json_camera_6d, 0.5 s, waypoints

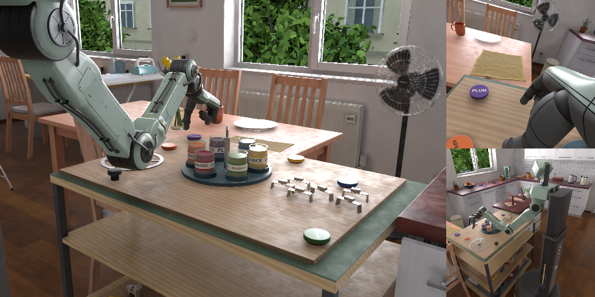R -89 -90 1559, -22 80 56, 76 -21 61, 47, tips 20 10 149, 20 101 150, 8 53 90, -13 48 80. Base. Camera 457, 1 -96 -27
{"arm": {"position": [-0.089, -0.090, 1.559], "rotation": [-0.609, -0.557, 0.565, 0.763, -0.215, 0.610], "gripper": 0.047, "thumb": [0.020, 0.010, 0.149], "index": [0.020, 0.101, 0.150], "middle": [0.008, 0.053, 0.090], "ring": [-0.013, 0.048, 0.080]}, "base": [0.000, 0.000, 0.000]}

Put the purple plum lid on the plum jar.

{"arm": {"position": [-0.110, -0.081, 1.728], "rotation": [-0.393, -0.750, 0.531, 0.874, -0.127, 0.469], "gripper": 0.047, "thumb": [0.020, 0.010, 0.148], "index": [0.020, 0.101, 0.150], "middle": [0.008, 0.052, 0.089], "ring": [-0.013, 0.048, 0.080]}, "base": [0.000, 0.000, 0.000]}
